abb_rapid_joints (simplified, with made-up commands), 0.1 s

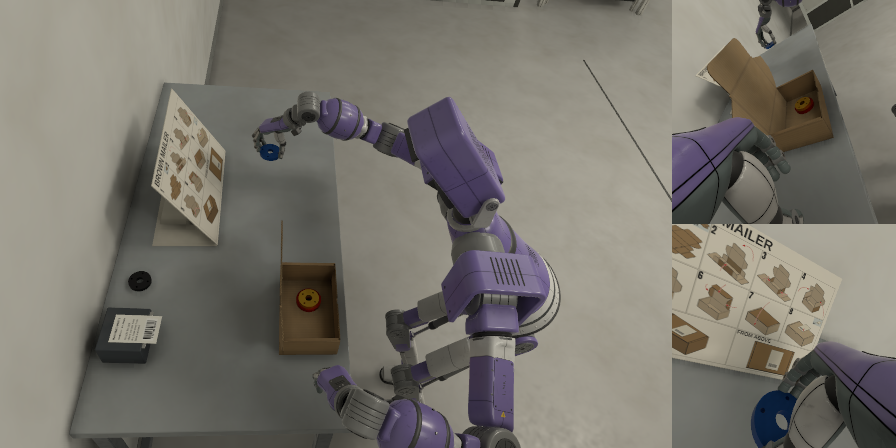R joints 65 58 -11 90 47 -78 28, 579 -462 931, 6 7 -100, 93 -37 3, 59, tips 16 7 125, 22 79 125, 4 82 125, -13 76 122. L joints 36 70 16 109 105 -91 -46, 401 349 964, 0 0 -100, -39 92 0, 41, tips 15 -19 124, 21 -75 125, 4 -75 125, -12 -76 121. Torso joints 374. Base. Camera 537 754 2054, -11 -63 -77, -99 4 11
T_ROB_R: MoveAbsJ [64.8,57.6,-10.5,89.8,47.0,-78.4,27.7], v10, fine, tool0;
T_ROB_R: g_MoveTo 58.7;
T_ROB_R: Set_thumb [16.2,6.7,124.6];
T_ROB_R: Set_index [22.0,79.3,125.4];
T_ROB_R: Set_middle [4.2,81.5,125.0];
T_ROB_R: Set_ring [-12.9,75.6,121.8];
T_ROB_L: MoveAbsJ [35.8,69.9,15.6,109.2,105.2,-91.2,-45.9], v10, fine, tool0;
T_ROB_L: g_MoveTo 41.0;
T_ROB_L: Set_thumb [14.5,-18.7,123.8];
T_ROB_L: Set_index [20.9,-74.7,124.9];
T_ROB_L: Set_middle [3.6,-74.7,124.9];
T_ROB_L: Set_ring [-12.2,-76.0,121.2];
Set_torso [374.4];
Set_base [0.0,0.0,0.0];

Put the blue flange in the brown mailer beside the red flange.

T_ROB_R: MoveAbsJ [57.5,60.9,-6.7,100.5,57.4,-77.8,20.1], v500, fine, tool0;
T_ROB_R: g_MoveTo 44.0;
T_ROB_R: Set_thumb [16.3,50.7,114.6];
T_ROB_R: Set_index [20.7,52.5,119.3];
T_ROB_R: Set_middle [4.5,65.7,121.1];
T_ROB_R: Set_ring [-11.9,72.6,120.8];
T_ROB_L: MoveAbsJ [35.8,69.9,15.6,109.2,105.1,-91.2,-45.9], v10, fine, tool0;
T_ROB_L: g_MoveTo 40.9;
T_ROB_L: Set_thumb [14.6,-19.2,123.9];
T_ROB_L: Set_index [20.9,-74.3,124.8];
T_ROB_L: Set_middle [3.6,-74.3,124.8];
T_ROB_L: Set_ring [-12.2,-75.2,121.2];
Set_base [-0.2,0.1,0.0];
